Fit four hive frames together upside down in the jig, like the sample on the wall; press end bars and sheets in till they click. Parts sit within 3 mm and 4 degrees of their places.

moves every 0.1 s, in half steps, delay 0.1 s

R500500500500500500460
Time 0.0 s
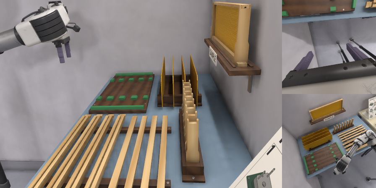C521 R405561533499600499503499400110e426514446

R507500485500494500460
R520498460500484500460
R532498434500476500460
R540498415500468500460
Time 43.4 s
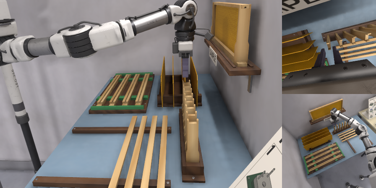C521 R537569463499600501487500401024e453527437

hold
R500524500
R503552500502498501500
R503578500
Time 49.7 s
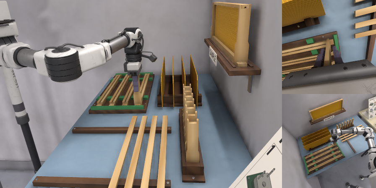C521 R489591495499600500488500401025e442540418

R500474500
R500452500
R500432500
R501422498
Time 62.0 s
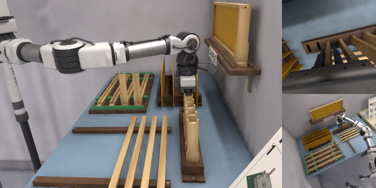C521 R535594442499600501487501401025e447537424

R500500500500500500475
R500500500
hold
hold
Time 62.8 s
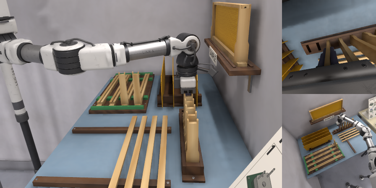C521 R535594442499600501487501401009e447537424

R500446500
R497426500
R491420506e500458497
R461438518e475466466
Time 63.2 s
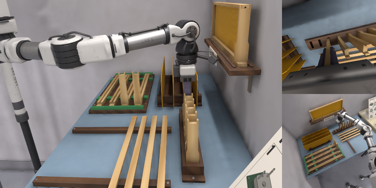C521 R535582442500600501487501401009e447532424

R427462533502500501500e456486439
R408482541e445494430
R401496548
R400504549
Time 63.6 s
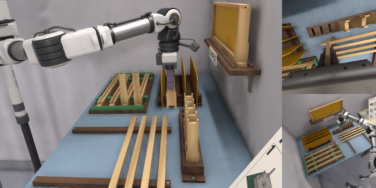C521 R519574449500600501487501401009e439527413

R401504550
R403502552e462506464
R403502554e468500473
R405502558e474504478
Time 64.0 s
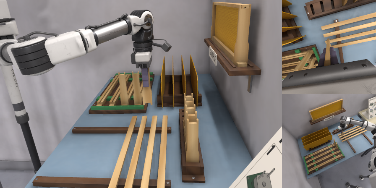C521 R498574459500600500487500401009e429529403

R407504560e484506488
R410500565e490498493
R411504568
R419500574500500500500
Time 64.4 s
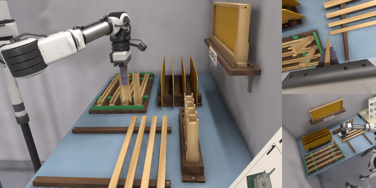C521 R477575472500600500487500401009e425529400

R424502580e526492522
R436502587e539488535
R449504587e548488546
R468516571e543498543
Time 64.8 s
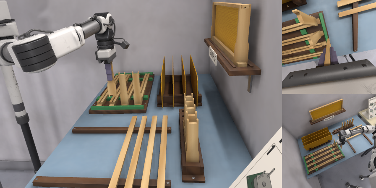C521 R462575489500600499487499401009e430528404

R485524549e531510531
R495516524
R500506507
hold
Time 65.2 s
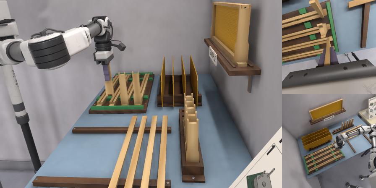C521 R459579498500600499487499401009e437528411

R500500500
R500502500
R501518498
R504534498
R504538498
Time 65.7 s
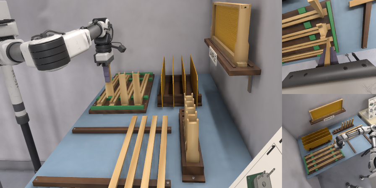C521 R459581498500600499487499401009e437529411

R503534500
R500524503
R501514506
R499512504
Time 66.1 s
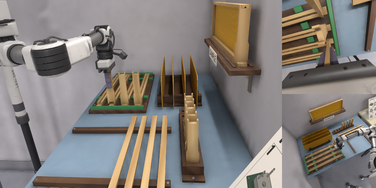C521 R459588498500600500487499401009e437533411

R499512502
R500516500
R501520498
R500524497
